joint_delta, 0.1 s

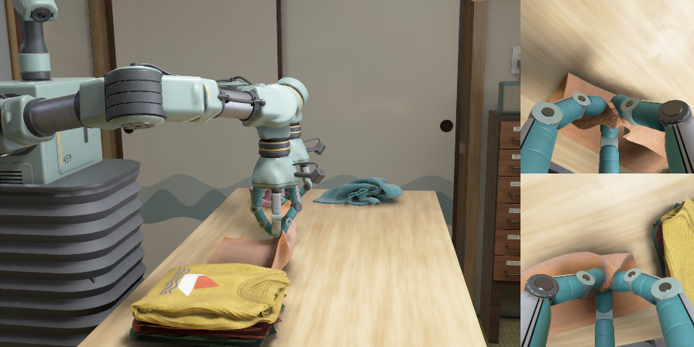R joints 103 22 -108 78 -105 95 -17, 579 -120 935, 1 0 -100, -75 -67 -1, 4, tips 0 -11 144, 6 6 142, -11 3 144. L joints 91 22 -87 80 -128 115 2, 570 110 935, 0 0 -100, 95 -30 0, 5, tips 0 12 144, 8 -5 143, -9 -3 143. Torso joints 323. Base. Camera 779 -1281 1290, -19 96 -20, 98 19 -3

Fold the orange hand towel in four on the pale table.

R505522504565492496544503t500517490i481486484m524490484 L490520517567486519536502t500484490i479512484m522510485 T501 B500500500
